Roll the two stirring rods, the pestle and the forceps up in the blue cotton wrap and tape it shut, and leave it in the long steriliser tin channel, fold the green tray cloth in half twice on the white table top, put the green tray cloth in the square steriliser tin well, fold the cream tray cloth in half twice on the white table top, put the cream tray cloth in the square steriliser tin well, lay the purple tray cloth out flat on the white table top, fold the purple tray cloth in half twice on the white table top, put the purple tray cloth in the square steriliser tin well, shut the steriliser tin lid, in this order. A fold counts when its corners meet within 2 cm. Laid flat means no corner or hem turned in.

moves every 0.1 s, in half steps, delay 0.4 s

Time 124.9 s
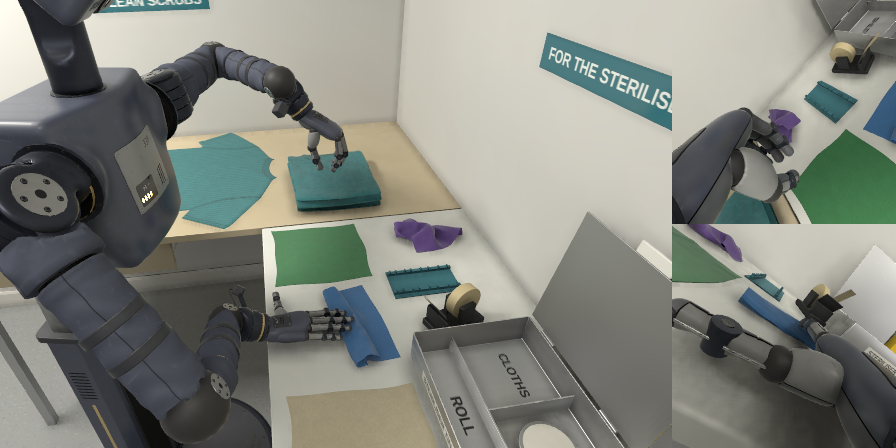C534 R482698429541590515588457518096t623512537i527643596m505656600r482645597l460623585e449634343 L491620498500600500400500509017t515469624i521438625m504437625r487437621l473435609e414573562

R518482498490492519500
R520482500490494519500
R520482500490494519500m500502497
R518484500490494519500
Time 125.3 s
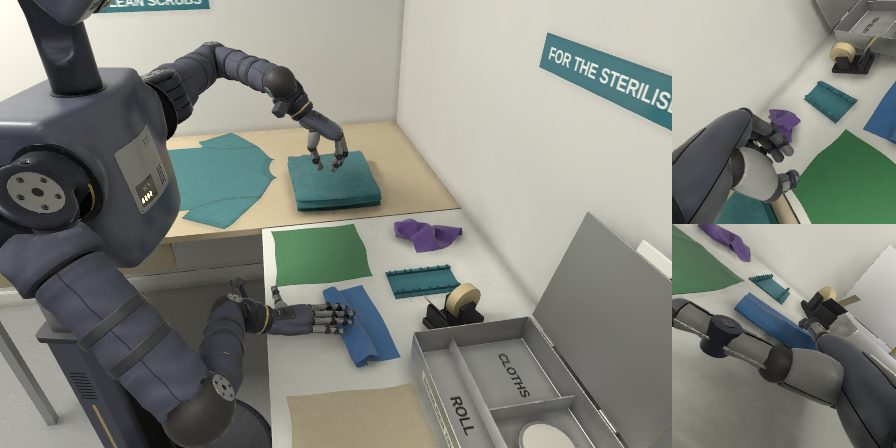C534 R483693428533593513590465524096t623512537i527643597m505656600r482645597l460623585e453629340 L491620498500600500400500509017t515469624i521438625m504437625r487437621l473435609e414573562

R514494501491494515500
R510508499495494511500
R504516500497498506500
R496520498
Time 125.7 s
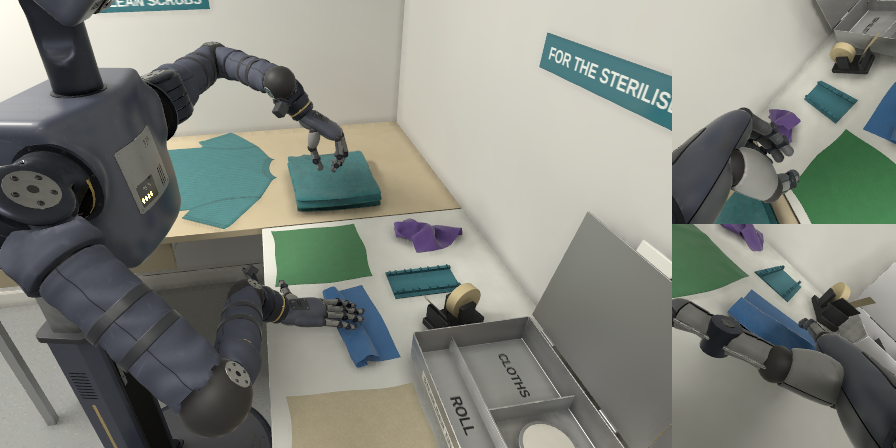C534 R486689428519598508593480531096t623512537i527643597m505656600r482645597l460623585e460621339 L491620498500600500400500509017t515469624i521438625m504437625r487437621l473435609e414573562

R490516497
R485510495e496504498
R483504496500502500500e498502498
R481502496e496504498
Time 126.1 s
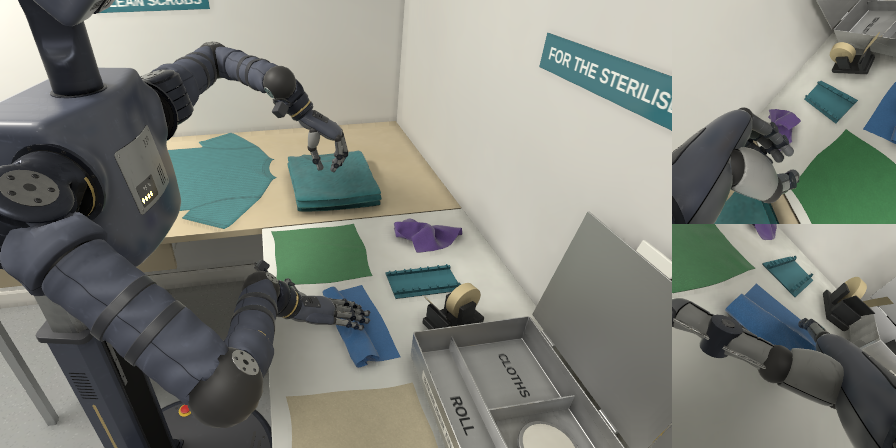C534 R488690427510599504593490535096t623512537i527643597m505655600r482645597l460623585e463618340 L491620498500600500400500509017t515469624i521438625m504437625r487437621l473435609e414573562

R479500496500502500500
R476500498500504500500
R474502499500506500500
R472500499500506500500
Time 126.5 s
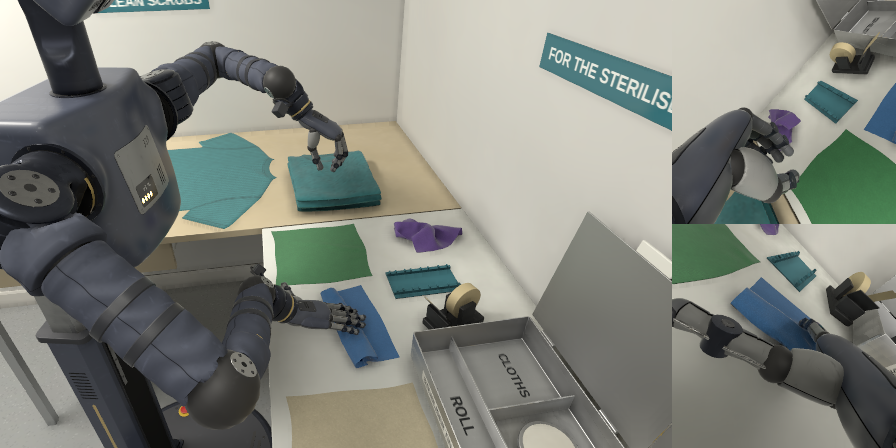C534 R485692427510599503593490535096t623512537i527644596m505656600r482645597l460623585e461620340 L491620498500600500400500509017t515469624i521438625m504437625r487437621l473435609e414573562

R470500499500506502500
R470500499500506502500
R468500499500506500500e493512507
R468502499500506500500e493512509
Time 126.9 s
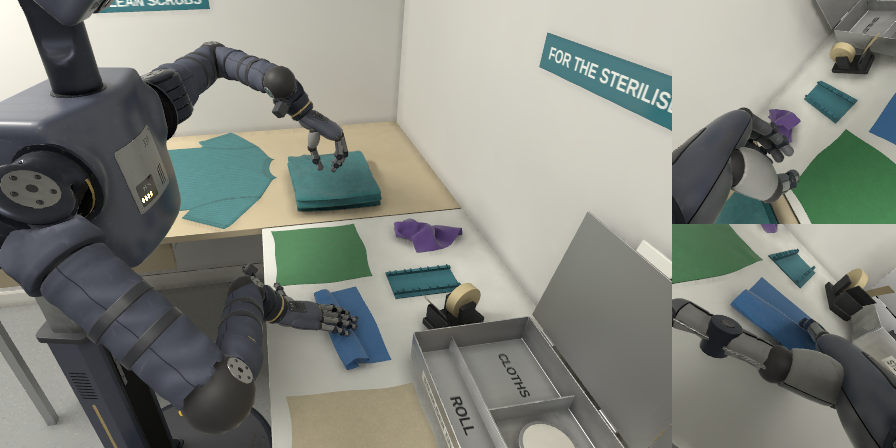C534 R480692426510599503594489532096t623511537i527644596m505656600r482645596l460623585e459622340 L491620498500600500400500509017t515469624i521438625m504437625r487437621l473435609e414573562

R470502501500506500500e491514509
R470500501500506500500
R470500499500508500500
R470500499500508500500
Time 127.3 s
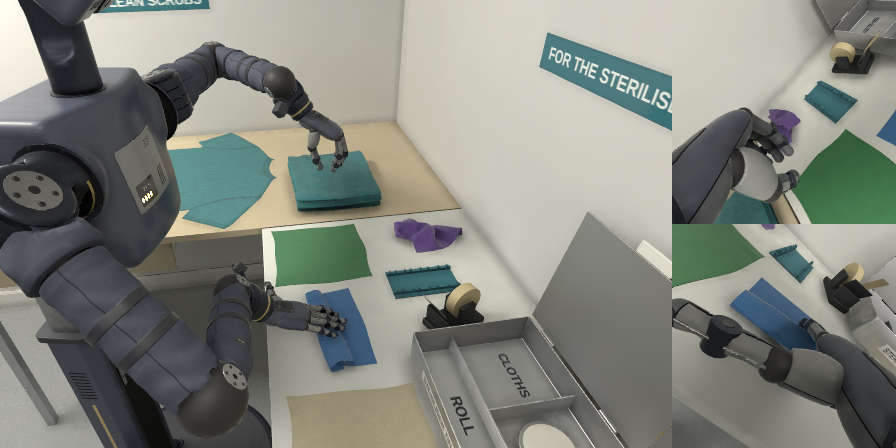C534 R474692426510599503596490527096t623511537i527644596m505656600r482645596l460623585e457625340 L491620498500600500400500509017t515469624i521438625m504437625r487437621l473435609e414573562

R468500499498506502500
R470500499498506502500
R470500499500506500500e489514509
R470502499500506500500e491514511
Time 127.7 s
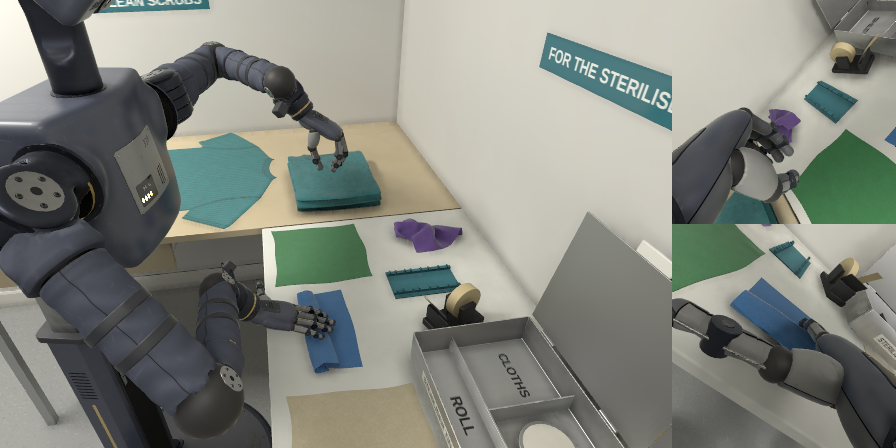C534 R467692426511599503597489522096t623511537i527644596m505656600r482645596l460623585e454628342 L491620498500600500400500509017t515469624i521438625m504437625r487437621l473435609e414573562

R472502499500506500500e489514511
R476500500500506500500
R486500499
hold
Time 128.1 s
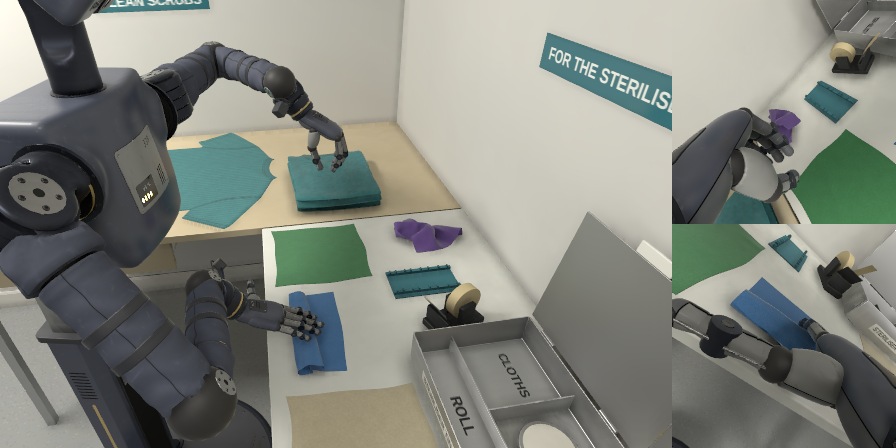C534 R460692426510599502598490517096t623511537i527644596m505656599r482645596l460623585e452632344 L491620498500600500400500509017t515469624i521438625m504437625r487437621l473435609e414573562

hold
R500500500
hold
hold
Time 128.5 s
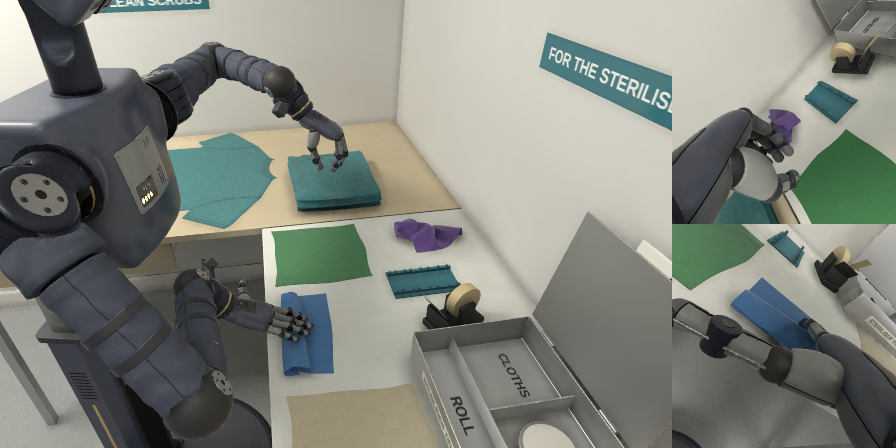C534 R455692426510599502599490514096t623511537i527644596m505656599r482645596l460623585e449635345 L491620498500600500400500509017t515469624i521438625m504437625r487437621l473435609e414573562

hold
hold
hold
hold
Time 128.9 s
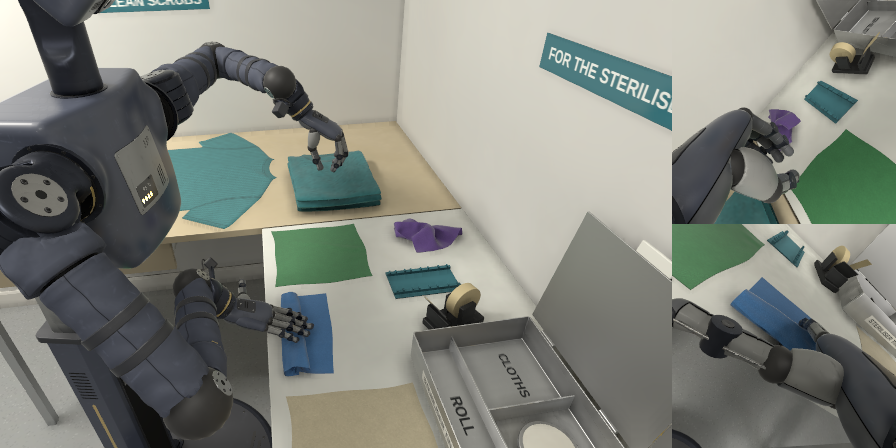C534 R455692426510599501599490514096t623511537i527644596m505656599r482645596l460623585e449635345 L491620498500600500400500509017t515469624i521438625m504437625r487437621l473435609e414573562

hold
R500504500502500496500
R502508500503500492500
R502510500505500489500
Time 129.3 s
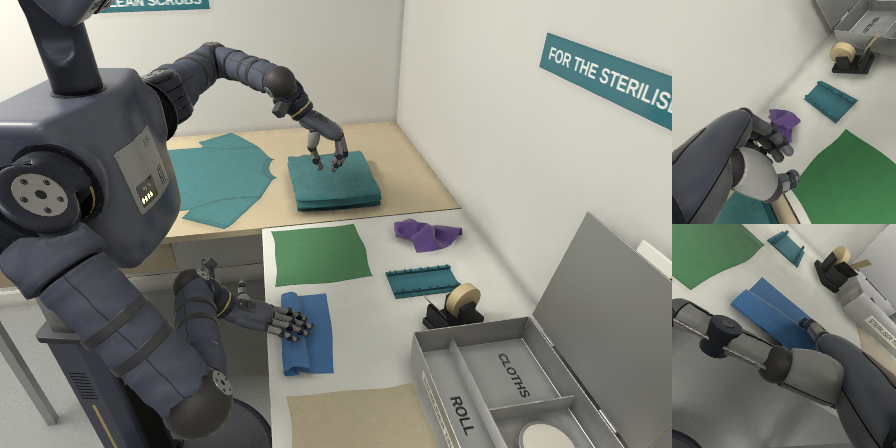C534 R455692426510599501599490514096t623511537i527644596m505656599r482645596l460623585e449635345 L491620498500600500400500509017t515469624i521438625m504437625r487437621l473435609e414573562

R502512500505500487500
R504512500505498485500
R504512500505498485500
R502514500505500485500
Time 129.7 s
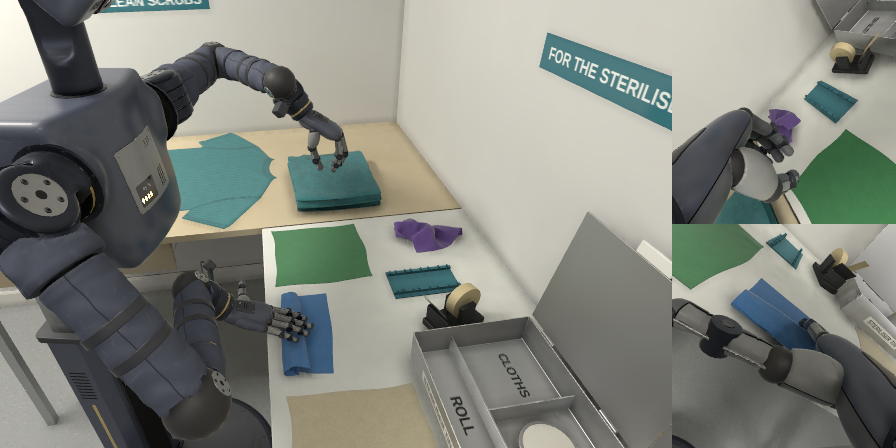C534 R456693426513599502598486514096t623511537i527644596m505656599r482645596l460623585e449635345 L491620498500600500400500509017t515469624i521438625m504437625r487437621l473435609e414573562

R502514500505500487500
R502514500505500487500
R502514500507500487500e497504506
R504514500507500487500
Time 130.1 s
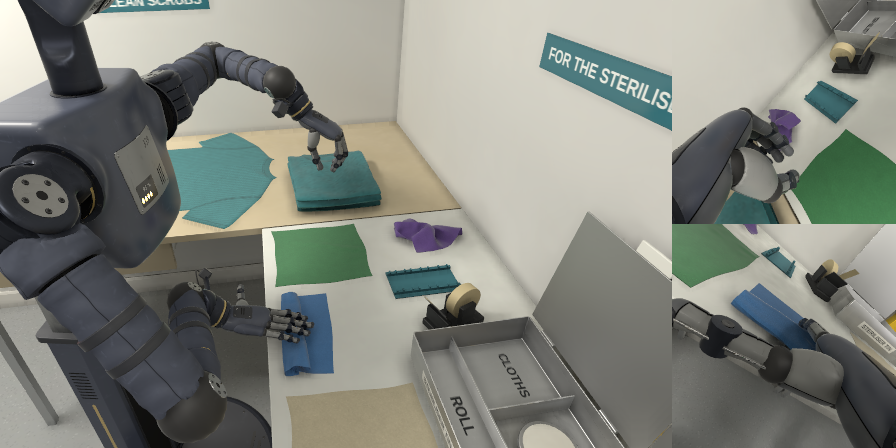C534 R457695426524597506596475514096t623511537i527643596m505656599r482646596l460623584e447636345 L491620498500600500400500509017t515469624i521438625m504437625r487437621l473435609e414573562

R504516500505500487500
R504516500505500487500
R506516499505498489500l499497504
R512512501
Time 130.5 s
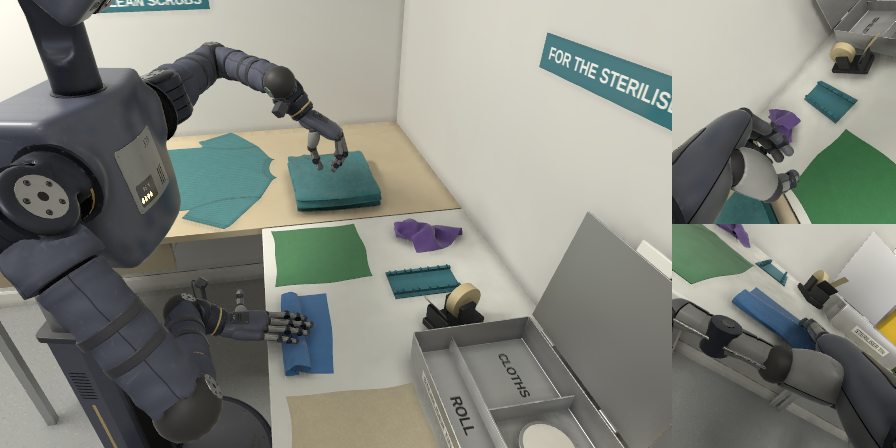C534 R458698427535593509592464513096t623511537i527644596m505656599r482646595l460624583e445638347 L491620498500600500400500509017t515469624i521438625m504437625r487437621l473435609e414573562

R516508502502500502500m500502498l498496504
R520506502
R520506502m500501499l498496504
R522506502502500504500m500498502l500497504
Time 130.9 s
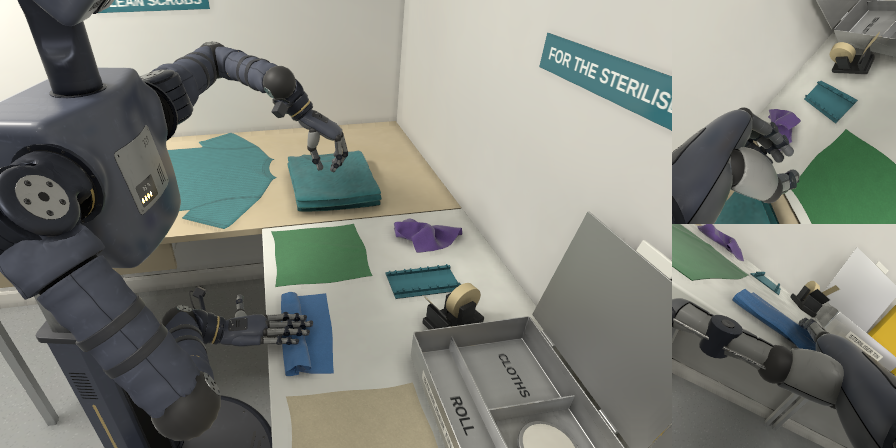C534 R460700427546588512587453513096t623511537i527644596m505656599r482647595l460626582e444639348 L491620498500600500400500509017t515469624i521438625m504437625r487437621l473435609e414573562

R522506504l501499502
R520506502m500501499l502499502
R520504502r500498503l502497504e514490501
R522506502m499502497
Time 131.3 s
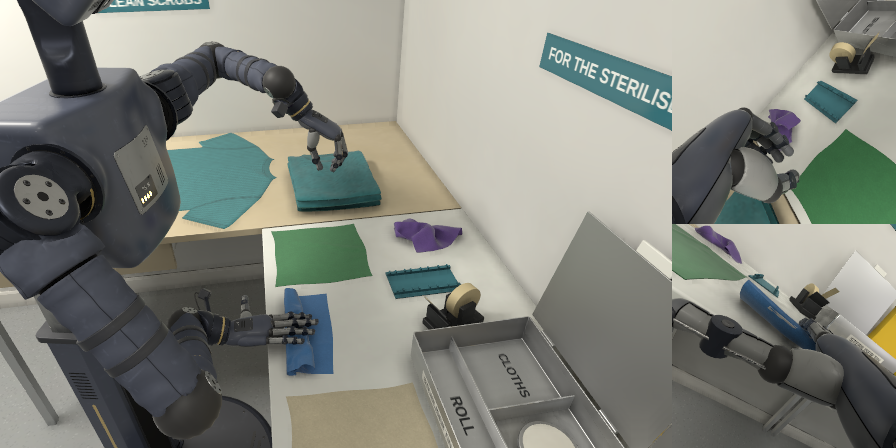C534 R463700428547588512587452513096t623511537i527643596m505658596r482647595l458625582e445639348 L491620498500600500400500509017t515469624i521438625m504437625r487437621l473435609e414573562

R520504502
R502502500502500500500l500497503
Rl500498503
hold
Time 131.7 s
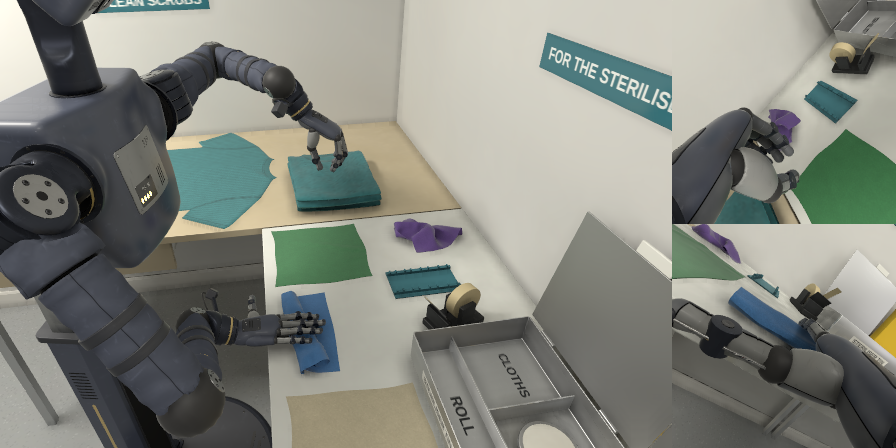C534 R468700428547587513587452512096t623511537i527643596m505657598r483647595l460626582e446638349 L491620498500600500400500509017t515469624i521438625m504437625r487437621l473435609e414573562

Rl500499501
Rl499501499
R500502500500500502500
Rl500499501
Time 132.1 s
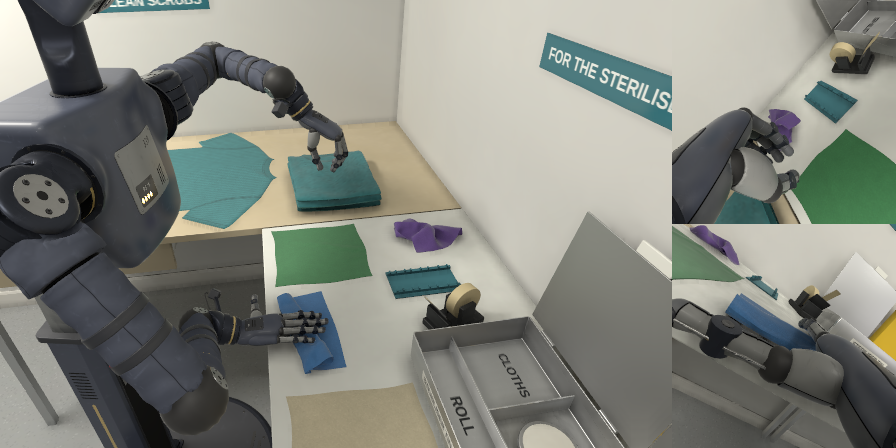C534 R469700428548587513586450513096t623511537i527643596m504656599r483646596l460623584e447638349 L491620498500600500400500509017t515469624i521438625m504437625r487437621l473435609e414573562

Rl500500499
Rl500500499
Rl500499501
hold
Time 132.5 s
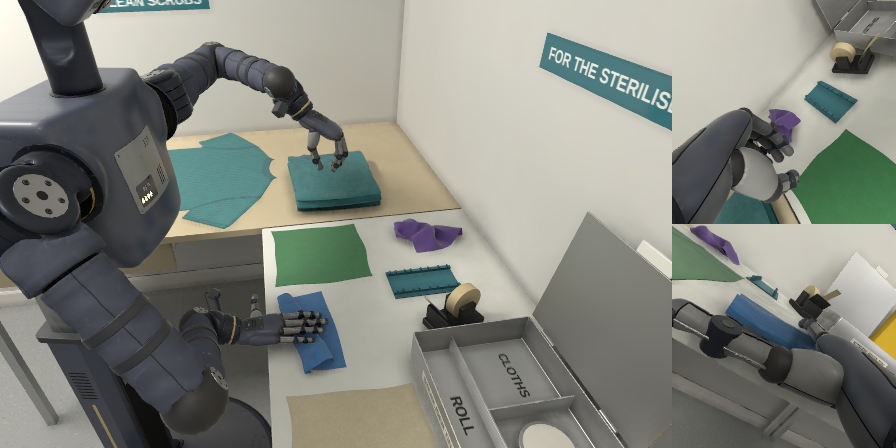C534 R469700428548587513586451513096t623511537i527643596m504656599r483646596l460625583e447638349 L491620498500600500400500509017t515469624i521438625m504437625r487437621l473435609e414573562

hold
R502492500
R500482500
R494474503500498502500
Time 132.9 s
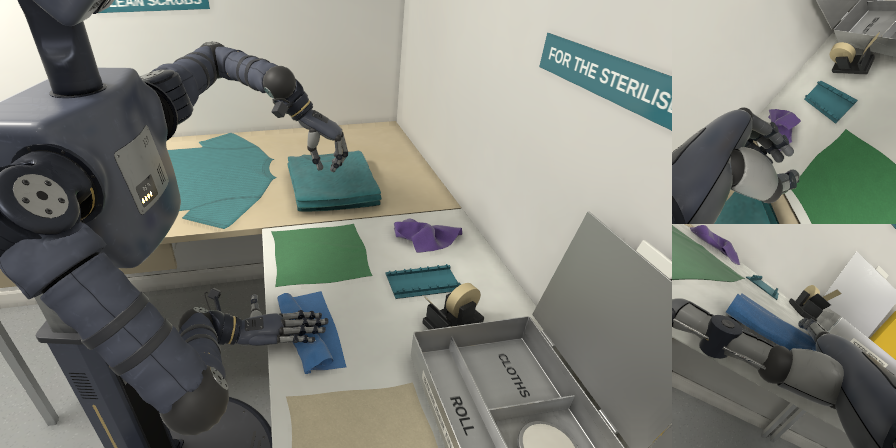C534 R469700428548587513586451513096t623511537i527643596m504656599r483646596l460624583e447638349 L491620498500600500400500509017t515469624i521438625m504437625r487437621l473435609e414573562

R487474507500496504500
R473480515501492506500
R462488520501490508500e503500508
R464502518501490508500e501502510
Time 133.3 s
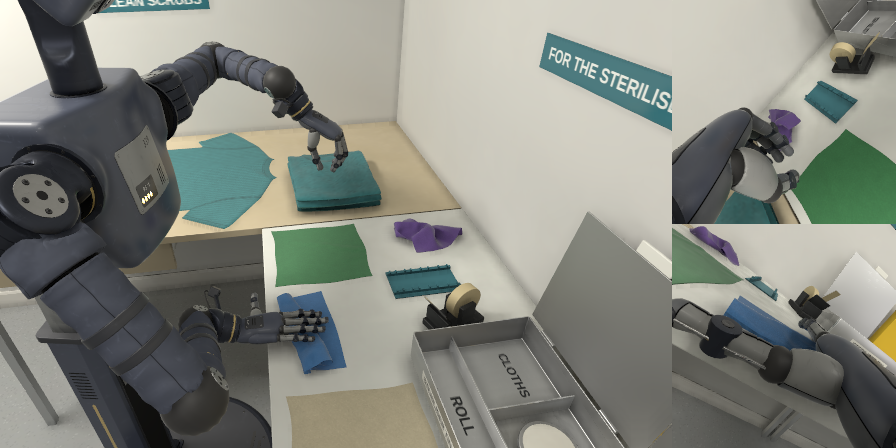C534 R469698428547587513586451513096t623511537i527643596m504656599r482645597l460623584e447637348 L491620498500600500400500509017t515469624i521438625m504437625r487437621l473435609e414573562

R475512513501492506500e497506508
R485518508e493506507
R494518503e493506507
R500518500e494504505
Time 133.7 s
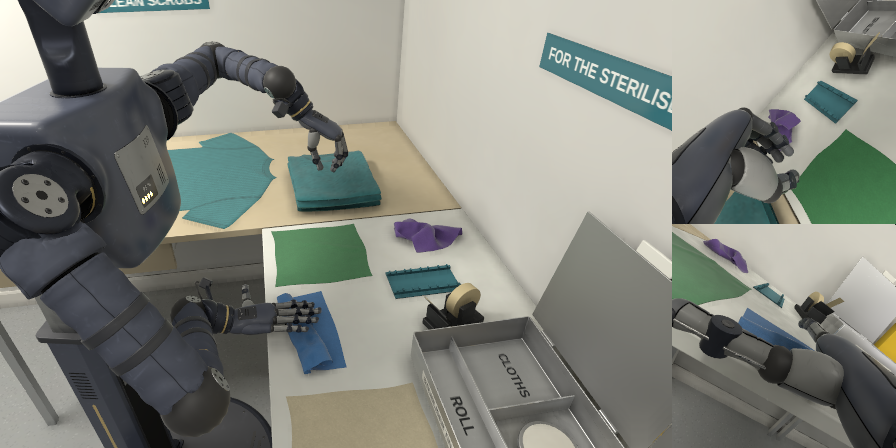C534 R463694432543589516588455517096t623511537i527643596m504656599r482645598l460623584e448637348 L491620498500600500400500509017t515469624i521438625m504437625r487437621l473435609e414573562

R500518500e496504504
R498514500r500499501
hold
R500504498
